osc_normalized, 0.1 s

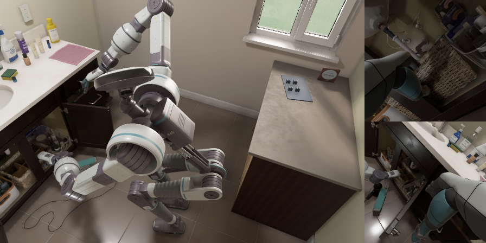R 618 -424 677, -1 0 -100, 97 24 -1, 119, tips 21 -14 152, 30 130 154, 6 130 155. L 961 -77 221, 54 17 -82, -84 19 -52, 9, tips 21 -47 153, 29 -80 154, 5 -74 154. Base. Camera -102 851 1758, 7 -71 -70, -98 -16 6

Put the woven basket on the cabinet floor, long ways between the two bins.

[0.000, 0.000, 0.000, 0.000, 0.000, 0.000, -1.00, 0.000, 0.000, 0.000, 0.000, 0.000, 0.000, 0.000, 0.000, 0.000, -0.004, -0.002, 0.009, 0.000, 0.000, 0.000, 0.83, 0.006, 0.007, 0.000, 0.000, -0.012, 0.000, 0.001, -0.014, 0.000, 0.000, 0.000, 0.000]
